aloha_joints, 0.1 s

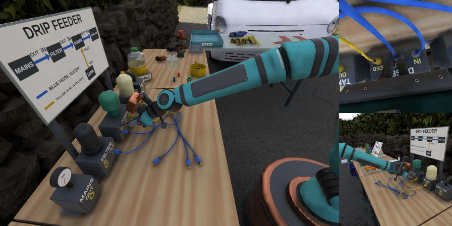R joints 15 19 100 47 10 -52, 956 -217 831, 81 -9 -58, 10 99 -1, 13. Camera 760 292 1308, 3 -77 -64, -100 -1 -4
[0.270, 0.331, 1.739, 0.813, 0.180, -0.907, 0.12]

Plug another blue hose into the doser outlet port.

[0.269, 0.335, 1.735, 0.835, 0.177, -0.928, 0.00]
